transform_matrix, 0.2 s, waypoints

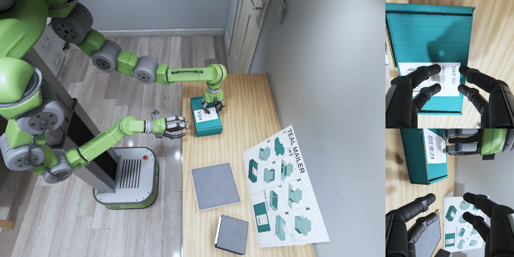R 479 -52 998, 93 13 -34, 34 5 94, 44, tips 19 -30 146, 18 30 146, -18 30 147, -18 -30 147. L 629 97 939, 2 0 -100, 99 14 2, 28, tips 18 22 147, 18 -22 146, -18 -22 147, -18 22 147. Base. Camera 512 -572 1867, 1 51 -86, 100 -3 -1
right matrix: -0.139 0.336 0.932 0.479 0.990 0.050 0.130 -0.052 -0.003 0.941 -0.340 0.998; gripper: 0.044; thumb: 0.019 -0.030 0.146; index: 0.018 0.030 0.146; middle: -0.018 0.030 0.147; ring: -0.018 -0.030 0.147
left matrix: -0.135 0.991 0.022 0.629 0.991 0.135 0.003 0.097 0.000 0.022 -1.000 0.939; gripper: 0.028; thumb: 0.018 0.022 0.147; index: 0.018 -0.022 0.146; middle: -0.018 -0.022 0.147; ring: -0.018 0.022 0.147
base: 0.000 0.000 0.000

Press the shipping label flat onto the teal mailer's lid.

right matrix: -0.139 0.336 0.932 0.479 0.990 0.049 0.130 -0.052 -0.003 0.941 -0.339 0.998; index: 0.018 0.029 0.146; ring: -0.018 -0.030 0.146
left matrix: -0.136 0.990 0.022 0.628 0.991 0.136 0.003 0.098 0.000 0.022 -1.000 0.940; index: 0.018 -0.023 0.147; middle: -0.018 -0.022 0.146; ring: -0.018 0.023 0.147
